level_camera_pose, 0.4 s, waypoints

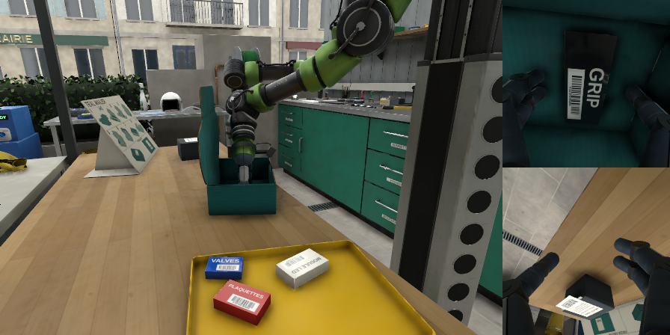R -55 193 1088, -14 98 12, -45 4 -89, 65, tips 0 -42 146, 12 41 147, -12 40 146. L -23 292 721, 0 100 0, 1 0 -100, 98, tips 0 58 146, 12 -57 147, -12 -57 147. Base. Camera 316, -1 29 96, 100 2 0
R486548522486598512455504411065t500500500i500500500m500500500 L494573430500600500501500400098t500500500i500500500m500500500 B500500500

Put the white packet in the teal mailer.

Ri500501500 L496553426500600500495500400098m500499500
